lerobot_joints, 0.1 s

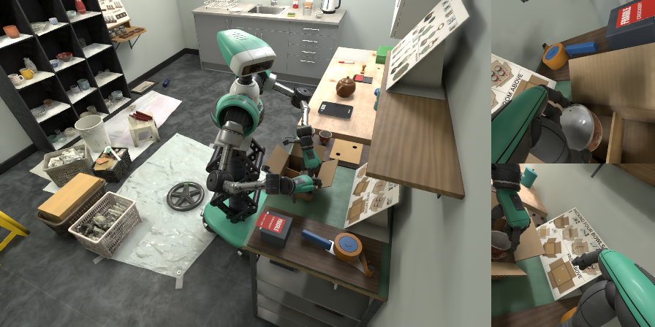R joints -10 46 55 107 98 -89 -47, 420 -474 1088, 29 20 -94, 74 58 35, 96, tips 15 -12 123, 24 105 125, 6 106 125, -10 40 66, -21 39 60. L joints 76 -1 -87 89 52 -60 31, 427 -244 961, 0 0 -100, -46 89 0, 44, tips 16 -9 125, 15 -90 126, 6 -45 63, -10 -43 56, -22 -42 51. Torso joints 320. Base. Camera 360 -1239 1930, -17 72 -67, 98 20 -4
{"right_j1.pos": -10.2, "right_j2.pos": 45.9, "right_j3.pos": 54.7, "right_j4.pos": 106.6, "right_j5.pos": 97.6, "right_j6.pos": -89.0, "right_j7.pos": -47.3, "right_grip.pos": 100, "right_thumb_x.pos": 15.1, "right_thumb_y.pos": -12.3, "right_thumb_z.pos": 122.8, "right_index_x.pos": 24.2, "right_index_y.pos": 105.1, "right_index_z.pos": 124.5, "right_middle_x.pos": 6.5, "right_middle_y.pos": 106.4, "right_middle_z.pos": 125.2, "right_ring_x.pos": -9.6, "right_ring_y.pos": 40.1, "right_ring_z.pos": 66.0, "right_little_x.pos": -21.4, "right_little_y.pos": 39.0, "right_little_z.pos": 59.8, "left_j1.pos": 75.9, "left_j2.pos": -1.4, "left_j3.pos": -86.7, "left_j4.pos": 89.0, "left_j5.pos": 51.9, "left_j6.pos": -60.4, "left_j7.pos": 31.3, "left_grip.pos": 46, "left_thumb_x.pos": 15.5, "left_thumb_y.pos": -8.6, "left_thumb_z.pos": 124.6, "left_index_x.pos": 15.3, "left_index_y.pos": -90.2, "left_index_z.pos": 125.9, "left_middle_x.pos": 6.1, "left_middle_y.pos": -44.7, "left_middle_z.pos": 62.9, "left_ring_x.pos": -10.1, "left_ring_y.pos": -43.0, "left_ring_z.pos": 55.7, "left_little_x.pos": -22.0, "left_little_y.pos": -42.2, "left_little_z.pos": 50.5, "t1.pos": 320.5, "forward.pos": 0.0, "left.pos": 0.0, "turn_left.pos": 0.0}

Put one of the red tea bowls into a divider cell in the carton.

{"right_j1.pos": -10.2, "right_j2.pos": 45.7, "right_j3.pos": 54.7, "right_j4.pos": 106.6, "right_j5.pos": 97.7, "right_j6.pos": -89.0, "right_j7.pos": -47.7, "right_grip.pos": 100, "right_thumb_x.pos": 14.9, "right_thumb_y.pos": -12.2, "right_thumb_z.pos": 122.7, "right_index_x.pos": 24.1, "right_index_y.pos": 105.3, "right_index_z.pos": 124.6, "right_middle_x.pos": 6.4, "right_middle_y.pos": 106.6, "right_middle_z.pos": 124.9, "right_ring_x.pos": -9.6, "right_ring_y.pos": 40.1, "right_ring_z.pos": 66.1, "right_little_x.pos": -21.0, "right_little_y.pos": 39.1, "right_little_z.pos": 59.2, "left_j1.pos": 74.2, "left_j2.pos": -0.8, "left_j3.pos": -87.8, "left_j4.pos": 88.2, "left_j5.pos": 50.0, "left_j6.pos": -59.0, "left_j7.pos": 30.9, "left_grip.pos": 30, "left_thumb_x.pos": 16.1, "left_thumb_y.pos": -21.3, "left_thumb_z.pos": 123.7, "left_index_x.pos": 15.8, "left_index_y.pos": -78.3, "left_index_z.pos": 126.2, "left_middle_x.pos": 6.1, "left_middle_y.pos": -44.7, "left_middle_z.pos": 62.8, "left_ring_x.pos": -10.2, "left_ring_y.pos": -43.2, "left_ring_z.pos": 55.6, "left_little_x.pos": -21.6, "left_little_y.pos": -42.2, "left_little_z.pos": 50.4, "t1.pos": 320.5, "forward.pos": 0.0, "left.pos": 0.0, "turn_left.pos": 0.0}
